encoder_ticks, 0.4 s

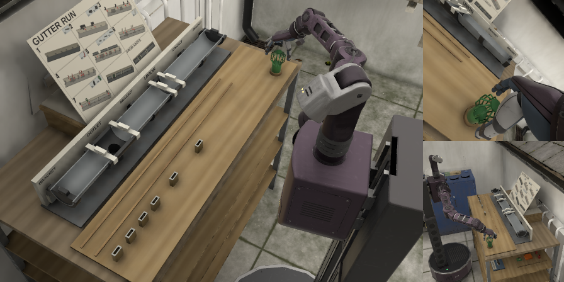R joints 126 106 -121 50 107 -61 -50, 257 -702 94, 0 0 -100, 98 -21 0, 72, tips 13 -3 104, 20 81 106, 5 82 105, -8 34 56, -18 33 50. Torso joints 680. Base. Camera 123 631 1116, 18 -63 -75, -96 -29 2
3486,3255,672,2613,3265,1356,1485,72,13,-3,104,20,81,106,5,82,105,-8,34,56,-18,33,50,680,0,0,2048

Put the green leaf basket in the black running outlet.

3494,3253,656,2603,3276,1362,1476,72,13,-3,104,20,81,106,5,82,105,-8,34,55,-18,33,50,680,0,0,2048
